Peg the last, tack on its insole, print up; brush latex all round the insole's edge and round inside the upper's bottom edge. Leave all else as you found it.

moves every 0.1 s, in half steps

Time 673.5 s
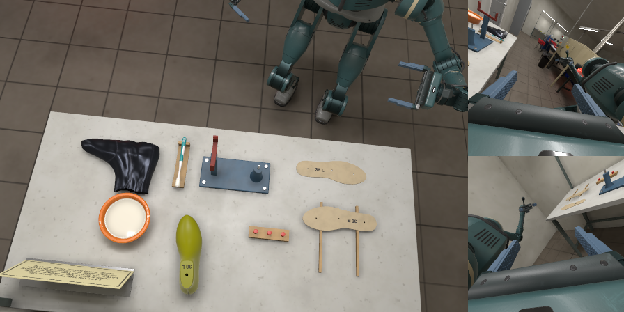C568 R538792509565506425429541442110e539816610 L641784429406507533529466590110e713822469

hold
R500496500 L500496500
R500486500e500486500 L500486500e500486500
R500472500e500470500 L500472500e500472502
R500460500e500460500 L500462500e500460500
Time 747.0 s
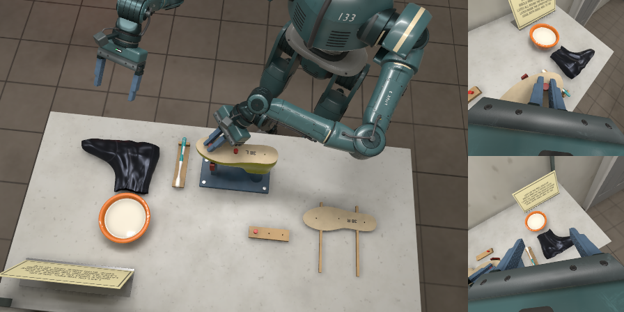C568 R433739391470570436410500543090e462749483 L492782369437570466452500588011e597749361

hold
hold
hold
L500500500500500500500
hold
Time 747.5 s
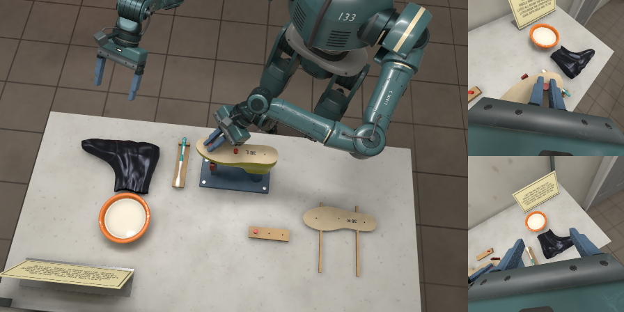C568 R433739392470570436409500543090e462749483 L492782369437570466452500588011e597749361

hold
hold
hold
L500500500500500500517
hold
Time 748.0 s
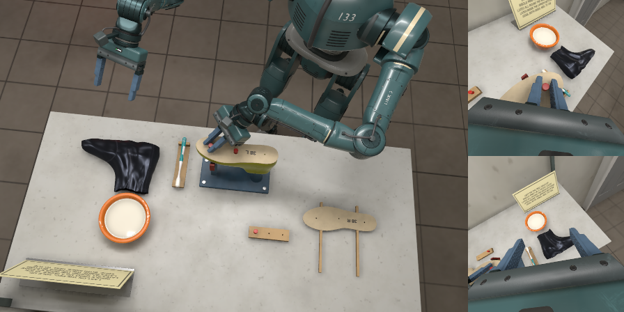C568 R433739391470570436409500543090e462749483 L492782369437570466452500588021e597749361

hold
hold
L500496498
L502488498502500498500
L509476489502498496500
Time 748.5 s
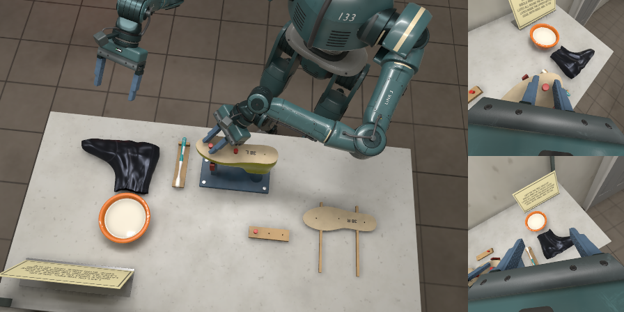C568 R433739391470570436409500543090e462749483 L493780368438571466452499588028e597748361

L518466474
L532466453
L548474432
L557484419
L560492413
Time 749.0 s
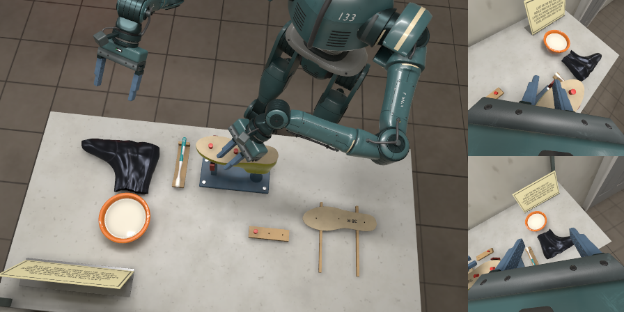C568 R433739391470570436409500542090e462749483 L505773352438571466452500587028e609745356

L560502413500500498500
L560516415
L557532419
L553548424e560510497
L548564432e548520502
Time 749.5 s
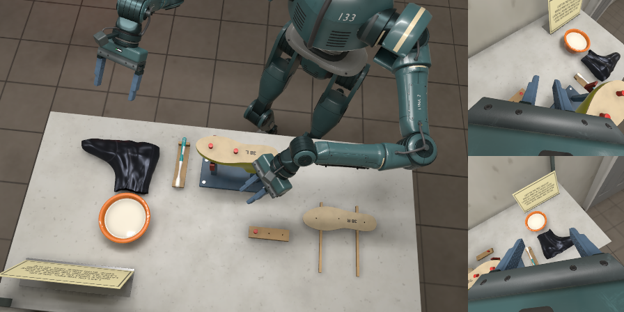C568 R433739392470570436409500543090e462749483 L521781329439572466452500588028e628746353

L541576441e538528505
L534590453e527534508
L527596464e517534510
L523600472
L518604479
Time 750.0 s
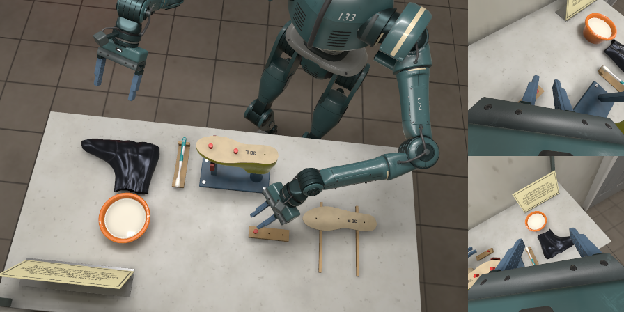C568 R433739392470570436409500543090e462749483 L529807318439572466452500588028e634755356

L511604485
L507598491
L507586495
L504568498
L502546500
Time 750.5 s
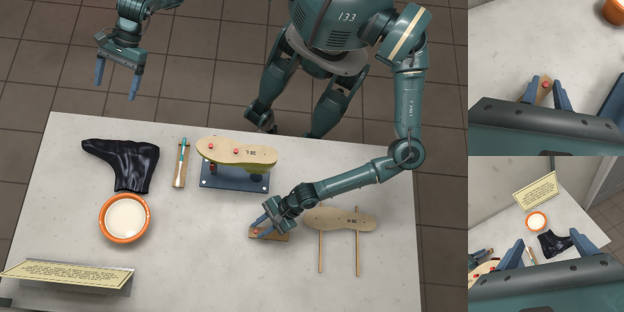C568 R433739391470570436410500543090e462749483 L531830317439572466452500588028e631766360

L500526500
L500512500
hold
hold
L500502498500498498472
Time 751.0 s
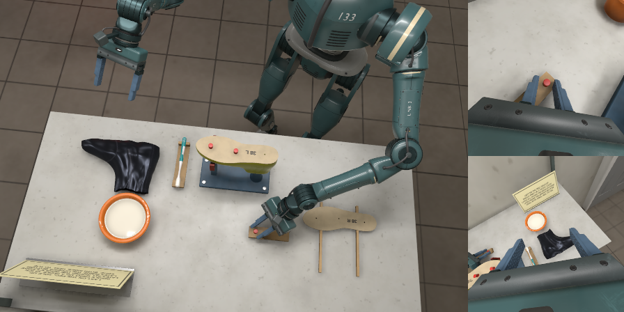C568 R433739392470570436410500543090e462749483 L531833317439572466452500588028e630768361

hold
L500502500502500500500
hold
L500502500500500500500
hold
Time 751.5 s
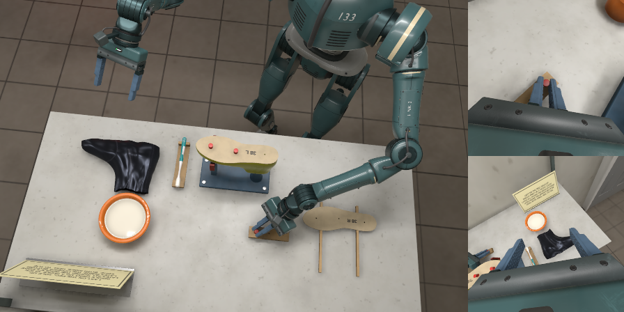C568 R433739392470570436409500543090e462749483 L531833316439572466451500587012e630768360

hold
hold
L500498500
L500494500e501490494
L500484498
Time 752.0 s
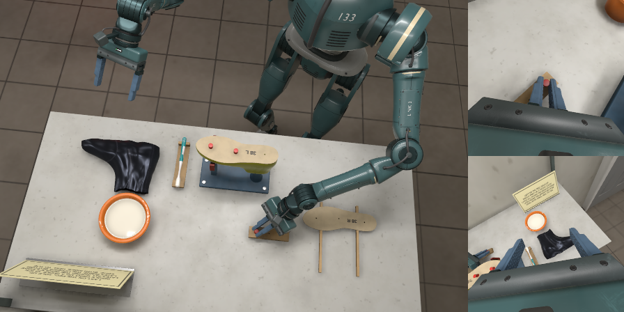C568 R433739392470570436410500543090e462749483 L531832316440572466451500587012e630767360

L502474500
L510458501
L522444504
L537430509
L547422514
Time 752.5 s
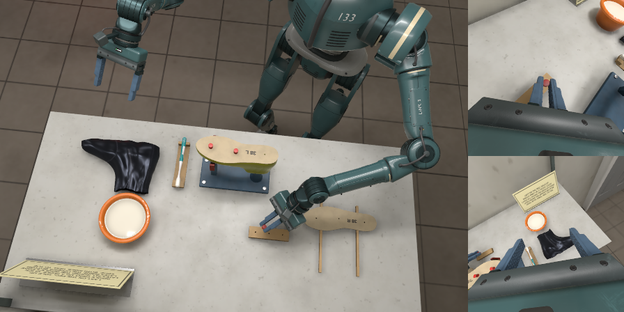C568 R433739391470570436409500542090e462749483 L537817318439572466451500587012e639761358

L550416523
L545414532
L536416545e554460503
L525420554500502502500e542464504
L512424565e526472502
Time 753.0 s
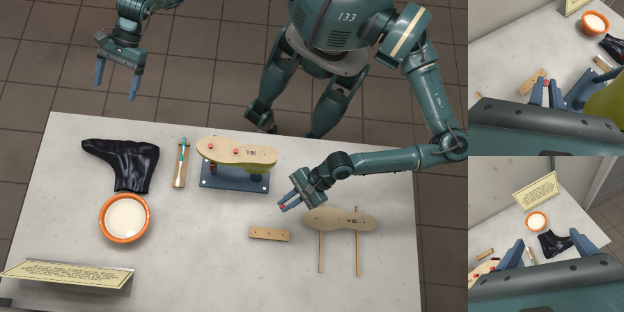C568 R433739392470570436409500543090e462749483 L547794329439571466452500587012e654751358

L499430574e508476497
L485438581
L475448584
L466456587
L460466587
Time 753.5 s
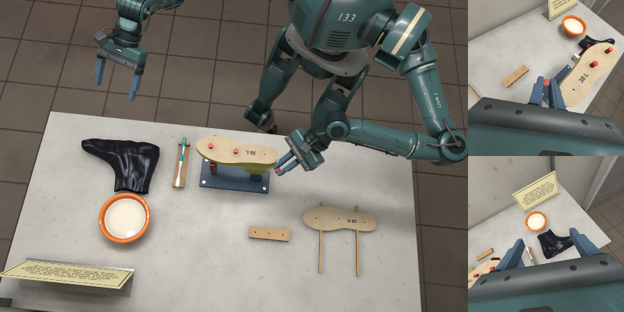C568 R433739392470570436409500543090e462749483 L541779352438571466452500588012e650747356

L459478577
L464488563
L478496542
L490502519
L495504506
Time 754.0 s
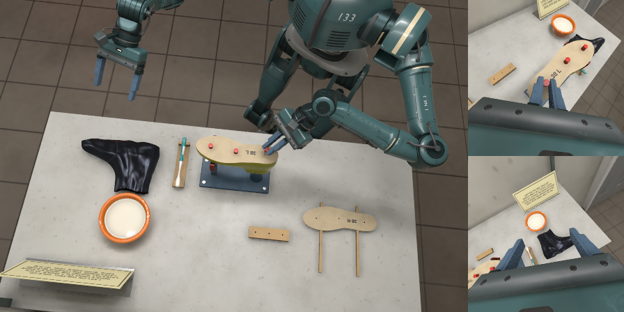C568 R433739392470570436409500543090e462749483 L534777364438571466452500588012e637749354

hold
L500502500
hold
hold
hold
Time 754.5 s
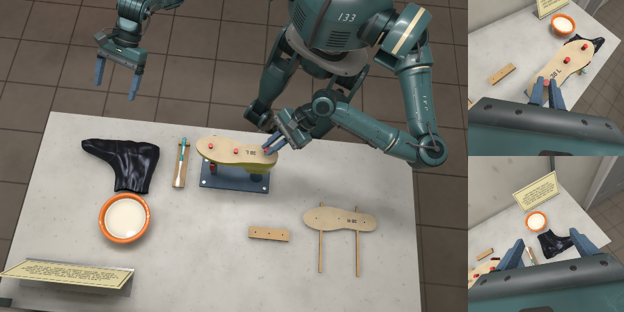C568 R433739391470570436409500543090e462749483 L534777365438571466452500588012e636750354

L500502498500500498500
L498502498505500490500
L496504498507500487500
L496504498507500487500
L498508500505500490500e488488497
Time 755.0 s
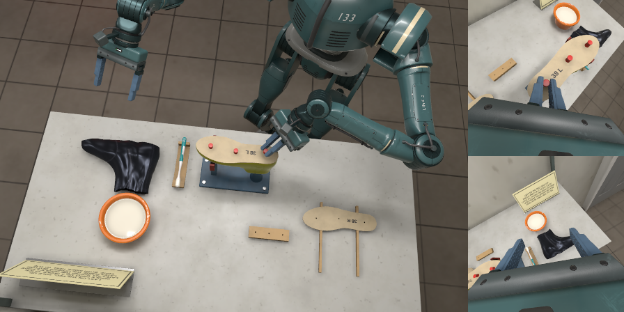C568 R433739392470570436410500543090e462749483 L534778364445578470452500588012e633748354

L500508500
L500510500
L500512500
L500512500
L500510500
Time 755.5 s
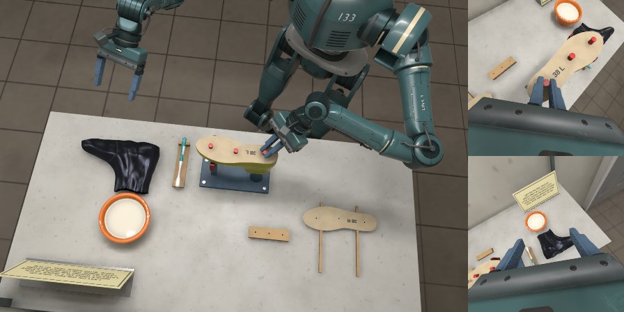C568 R433739391470570436409500543090e462749483 L534781364446578470452500588012e633748354

L500510500
L500512500
L502514500
L502518500
L502522500
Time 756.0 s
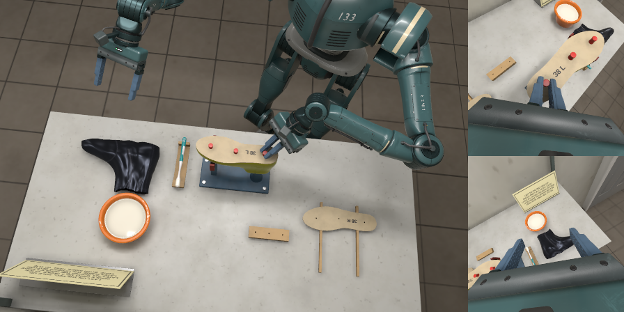C568 R433739392470570436409500543090e462749483 L534782364445577469452500588012e633749354

L500526502
L500532502
L500536502
L500502498502500498500
L500502500504500496500
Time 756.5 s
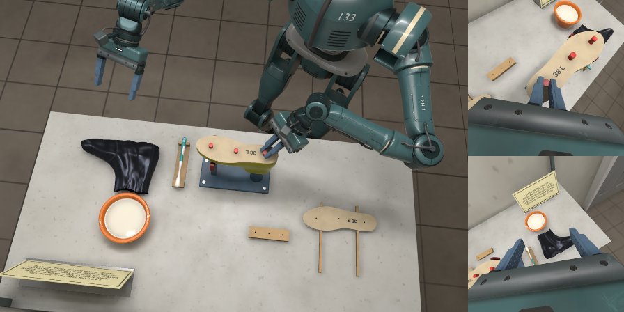C568 R433739392470570436410500543090e462749483 L534782364444577469452500588012e634749354

hold
hold
hold
hold
R506516499498498500487 L502502502502500498516
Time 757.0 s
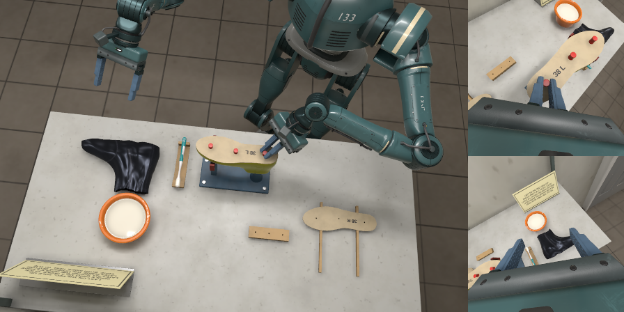C568 R433739391470570435409500542090e462749483 L534782364445578469452500588012e633749354

R516534495496496502473
R527558494494494503500 L502494500
R537580491494490503472 L503482494
R545592488492488503500 L509466485500502500500
R547594490490488503477 L521460472500504500500
